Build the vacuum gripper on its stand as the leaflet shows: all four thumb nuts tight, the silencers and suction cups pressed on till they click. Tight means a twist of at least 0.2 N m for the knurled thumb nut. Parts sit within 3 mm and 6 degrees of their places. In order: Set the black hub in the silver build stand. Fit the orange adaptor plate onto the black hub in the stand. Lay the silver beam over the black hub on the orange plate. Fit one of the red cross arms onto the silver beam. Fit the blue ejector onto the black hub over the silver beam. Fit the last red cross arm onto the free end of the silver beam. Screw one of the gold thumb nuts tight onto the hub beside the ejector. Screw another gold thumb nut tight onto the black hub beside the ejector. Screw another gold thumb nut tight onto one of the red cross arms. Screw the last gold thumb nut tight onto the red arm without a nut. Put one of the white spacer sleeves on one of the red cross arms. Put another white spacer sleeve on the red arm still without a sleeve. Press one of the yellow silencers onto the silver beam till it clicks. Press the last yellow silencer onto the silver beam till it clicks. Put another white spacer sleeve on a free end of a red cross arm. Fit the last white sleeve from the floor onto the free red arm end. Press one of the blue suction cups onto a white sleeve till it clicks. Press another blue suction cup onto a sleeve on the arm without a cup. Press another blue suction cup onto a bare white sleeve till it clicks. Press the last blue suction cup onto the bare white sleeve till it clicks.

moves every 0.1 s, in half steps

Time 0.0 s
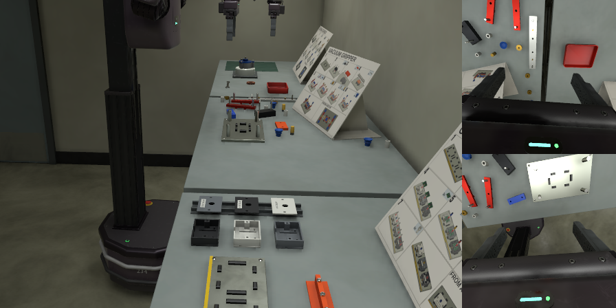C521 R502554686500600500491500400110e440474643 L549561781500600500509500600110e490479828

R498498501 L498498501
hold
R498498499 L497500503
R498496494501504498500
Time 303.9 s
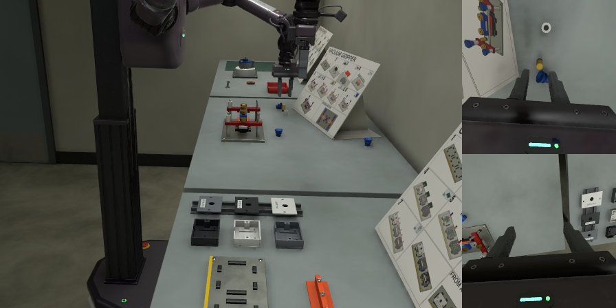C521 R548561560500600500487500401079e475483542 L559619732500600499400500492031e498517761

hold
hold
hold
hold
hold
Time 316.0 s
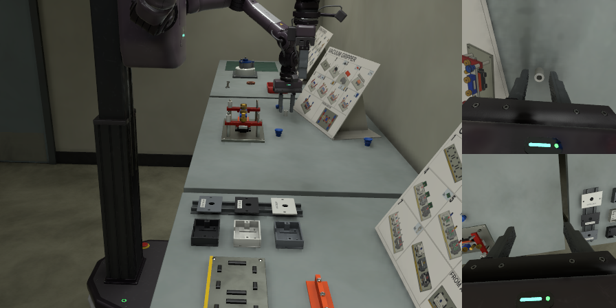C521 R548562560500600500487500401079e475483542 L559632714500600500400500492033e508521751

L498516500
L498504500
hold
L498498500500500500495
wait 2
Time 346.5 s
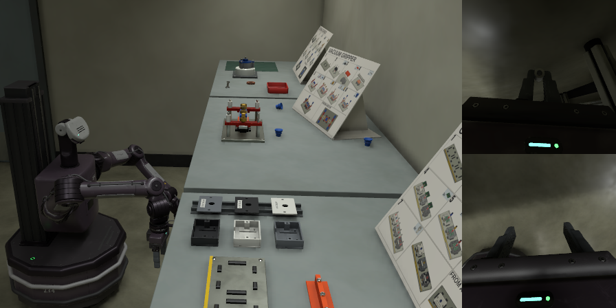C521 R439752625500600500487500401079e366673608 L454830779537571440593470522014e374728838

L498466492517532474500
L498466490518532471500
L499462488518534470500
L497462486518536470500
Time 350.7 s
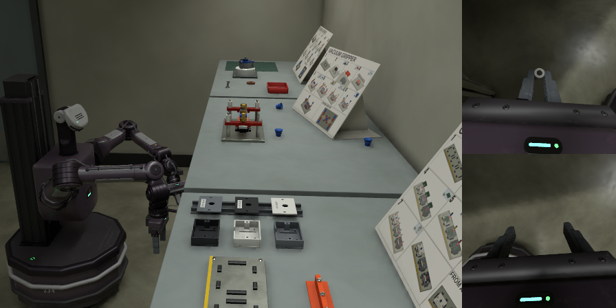C521 R439735625500600500487500401079e366657609 L449762751537571440415500447014e368694841

R500462498e504462501 L500462500e504462499
R500460498e504460501 L498460500e502460500
R498458500e502458502 L498458500e502458500
R498456500e502458502 L500456500e504458499
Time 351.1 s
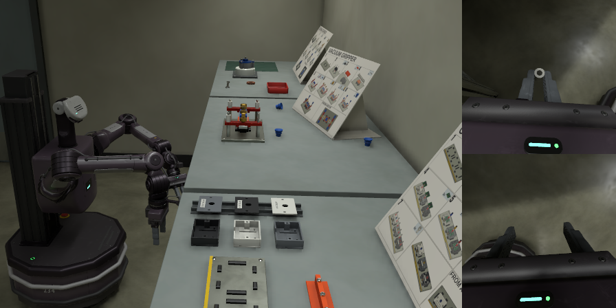C521 R439726625500600500487500401079e366648609 L449753751537571440415500447014e368685841

R498458500e502460502 L500458500e504458499
R500460500e504462501 L498460500e504460499
R500458500e504460501 L498458500e502458500
R498456500e502458502 L500456500e502456500
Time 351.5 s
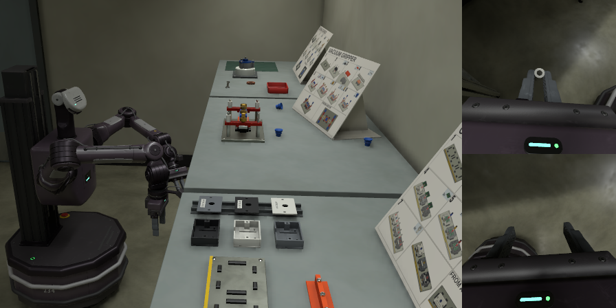C521 R439717625500600500487500401079e366639609 L449744751537571440415500447014e368675841

R498458500e502458502 L500458500e504458499
R498458500e502458502 L498456500e504458499
R498456500e503458503 L498454500e502456500
R498460500e504462501 L500460500e504460499
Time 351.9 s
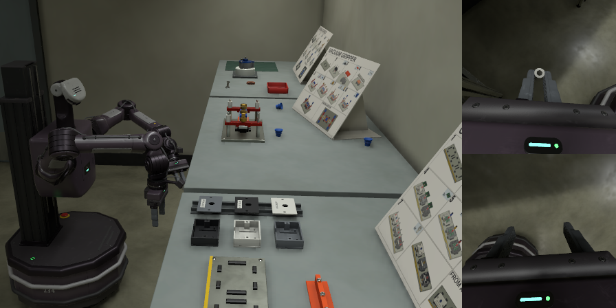C521 R439707625500600500487500401079e366630609 L449734751537571440415500447014e368666841

R500458500e504460501 L500460500e504460499
R500454498e503456503 L498454500e502458500
R498456498e503458503 L498454498e502458500
R498460500e504462501 L500460498e504460499
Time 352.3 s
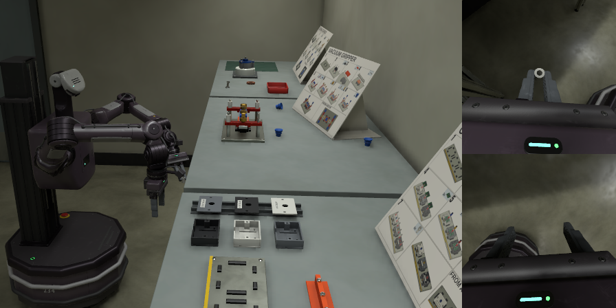C521 R439698625500600500487500401079e366620609 L449724751537571440415500447014e368657841

R500462500e504462501 L500462500e504460499
R498460500e504460501 L498460500e504458499
R498456500e504458501 L498456500e502456500
R498456500e505456503 L498456500e504456499
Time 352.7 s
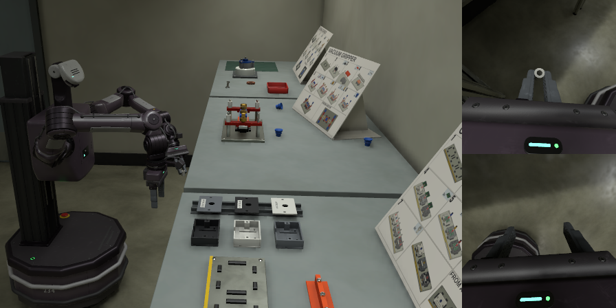C521 R439689625500600500487500401079e366611608 L449716751537571440415500447014e368648841

R498456500e503456503 L500456500e504456499
R498456500e503458503 L500456500e504458499
R498456500e505460503 L498456500e502460500
R500456500e505460503 L498456500e502460500
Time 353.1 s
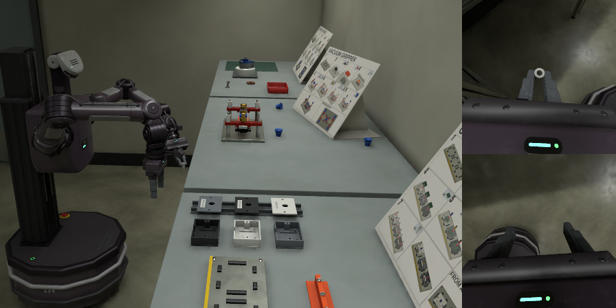C521 R439680625500600500487500401079e366602609 L449706751537571440415500447014e368638841

R500458500e505460503 L498458500e504458499
R498460500e504460501 L500460500e503458497
R498458498e504460501 L500458500e504458499
R498458498e504460501 L498458500e504458499
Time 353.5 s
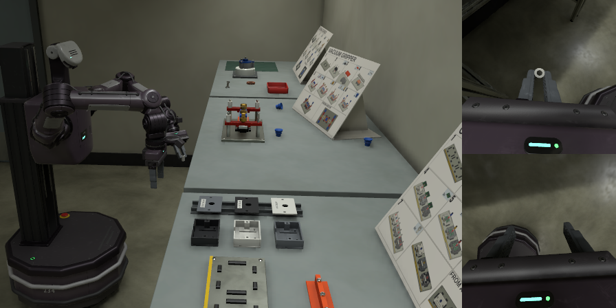C521 R439670625500600500487500401079e366593608 L450697751537571440415500447014e368629841

R498458500e505458503 L498456500e504458499
R498458500e505458503 L498456500e504458499
R498456500e505458503 L498456500e504458499
R498456500e505458503 L498458498e503458497
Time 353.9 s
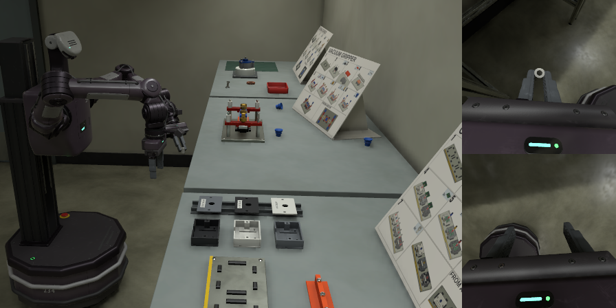C521 R439661625500600500487500401079e366583608 L450688751537571440415500447014e368620841

R498460500e505460503 L498460500e505458497
R498466500e504462501 L500466500e505460497
R498472500e506466499 L500472500e507464496
R498478500e506476501 L498478500e505474497
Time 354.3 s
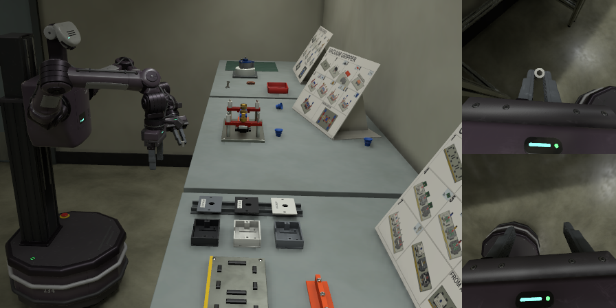C521 R439654625500600500487500401079e366575608 L450680751537571440415500447014e369611841

R498486500e505486503 L498484500e504484499
R498492500 L498490498
hold
hold
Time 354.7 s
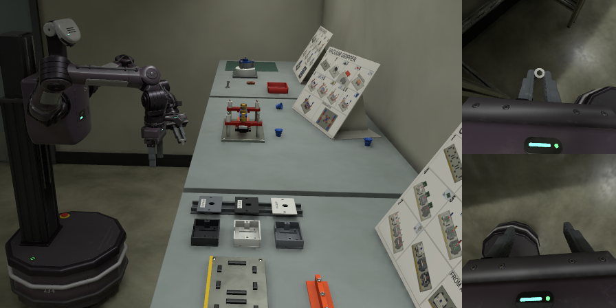C521 R439652625500600500487500401079e366573608 L449678751537571440415500447014e369609841

hold
R498496500 L498496500
R498490498e505492503 L498492500e504492499
R498484498e504484501 L498484500e504484499
R498478500e504478501 L498476500e503476497
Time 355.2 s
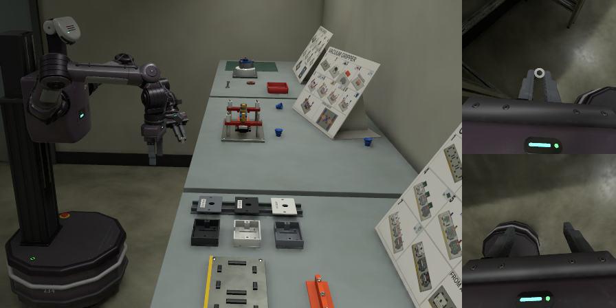C521 R439649625500600500487500401079e366571608 L449676751537571440415500447014e368607841

R498472500e505474503 L498472500e503472497
R498464500e505466503 L500466500e503466497
R498458500e505460503 L500458500e503460497
R498454500e505458503 L498452500e504456499
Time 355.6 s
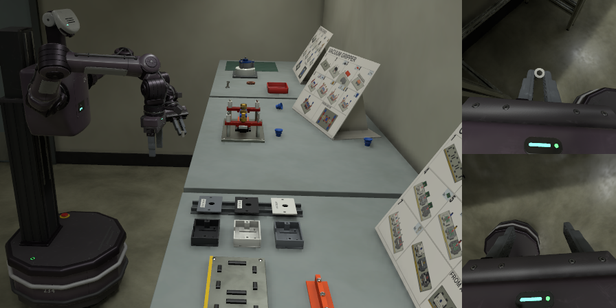C521 R439641625500600500487500401079e366564608 L450668751537571440415500447014e368600841

R498448500e503456505 L498448500e502456500
R498450500e503456505 L498450500e502458500
R498454500e505458503 L498454500e504460499
R498454498e505458503 L498456500e504456499
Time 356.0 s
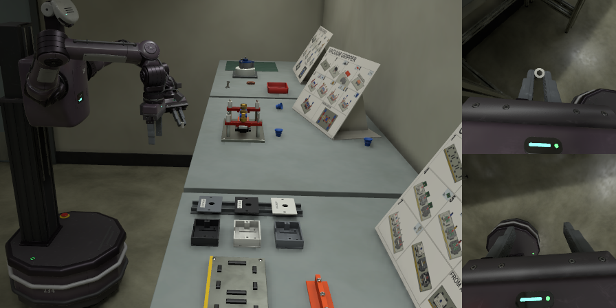C521 R439631625500600500487500401079e366554608 L450657751537571440415500447014e368591841

R498460498e505460503 L498460500e503458497
R498462500e505462503 L498460498e503460497
R498462500e505462503 L498460500e503462497
R498462500e505462503 L498462500e506462499
